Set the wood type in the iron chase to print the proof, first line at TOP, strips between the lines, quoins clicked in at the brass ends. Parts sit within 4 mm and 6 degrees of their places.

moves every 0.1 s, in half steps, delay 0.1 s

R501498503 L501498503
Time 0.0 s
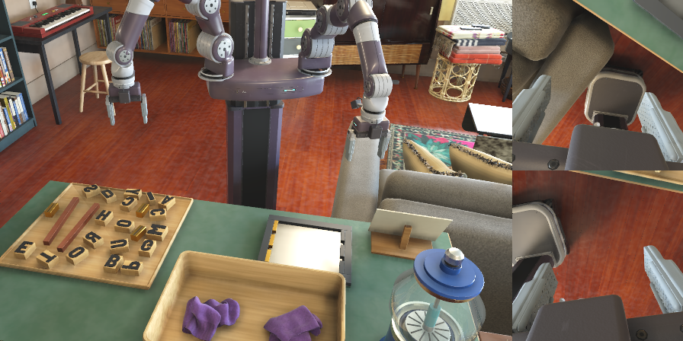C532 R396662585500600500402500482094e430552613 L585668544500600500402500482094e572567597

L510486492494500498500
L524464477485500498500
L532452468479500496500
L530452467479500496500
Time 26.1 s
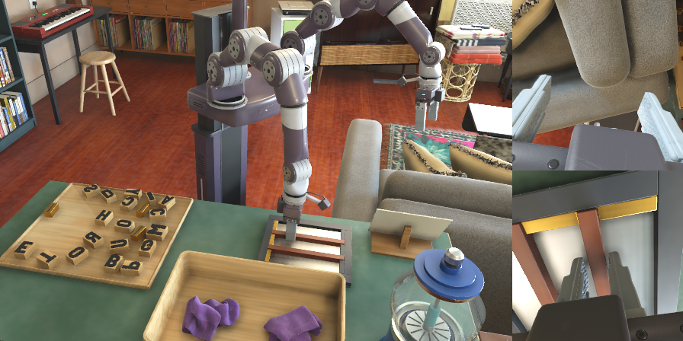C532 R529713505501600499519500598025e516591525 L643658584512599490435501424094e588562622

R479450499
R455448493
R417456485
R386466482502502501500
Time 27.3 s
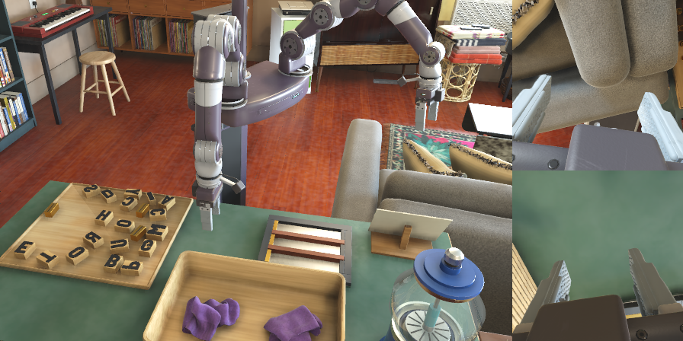C532 R463697500501600499521500598064e466574523 L643658584512599490435500424094e588562622

R359498520
R360498522501502503500
R361500525501502503500
R363502529501502503500
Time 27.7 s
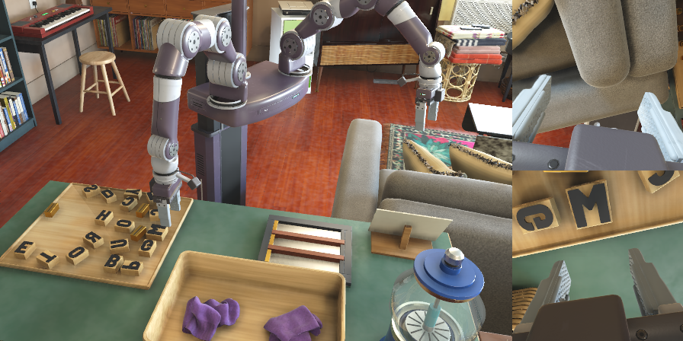C532 R437696503501600500522500598064e451575527 L643658584512599490435500424094e588562622

R363504536501502503500
R363506541
R366510543501502503500
R373512547
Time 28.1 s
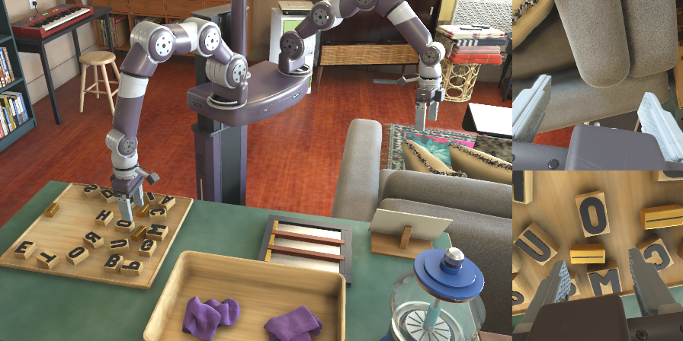C532 R409698510501600500523500597064e433579534 L643658583512599491435501424094e588562622

R388516545501502503500
R410520540
R441522529
R469520516
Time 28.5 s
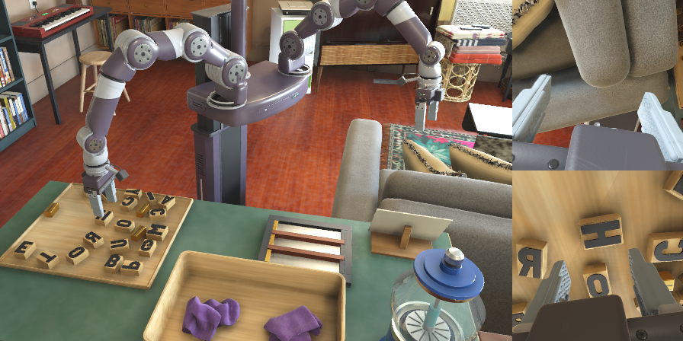C532 R387702519501600500524500597064e420587541 L643658584512599490435501424094e588562622

R488514507
hold
hold
hold
hold
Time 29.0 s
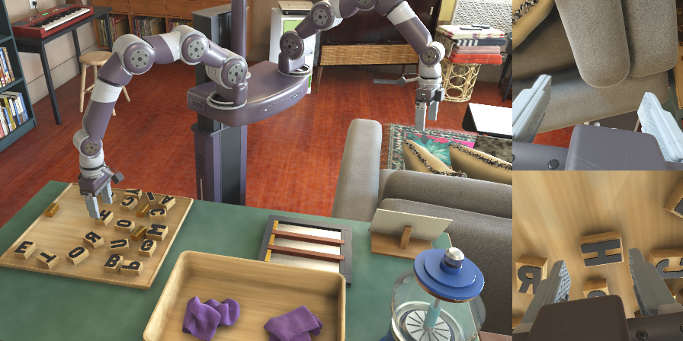C532 R385704520500600500524500597064e418590543 L643658584512599490435501424094e588562622

hold
hold
R499498502
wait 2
R503516507500502500496
R504530512
R504532509
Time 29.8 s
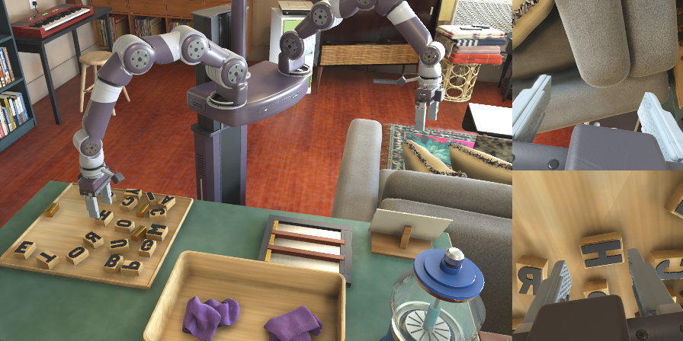C532 R385705520500600500524500597060e417591542 L643658584512599490435501424094e588562622

R500524504497500501500
R501516503
R501506503499500502479
hold
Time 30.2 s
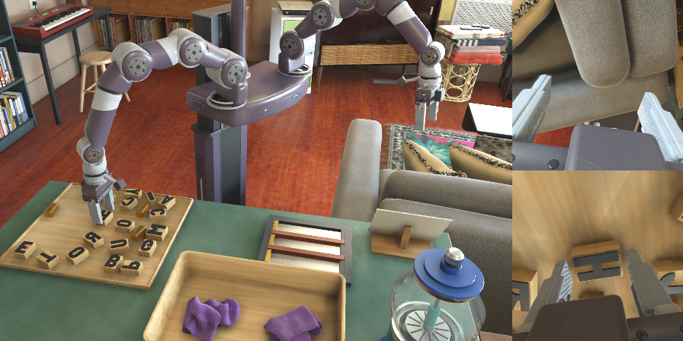C532 R385711521500600500525500597060e416596542 L643658584512599490435501424094e588562622

hold
hold
R499496502
R501478503
R504458500
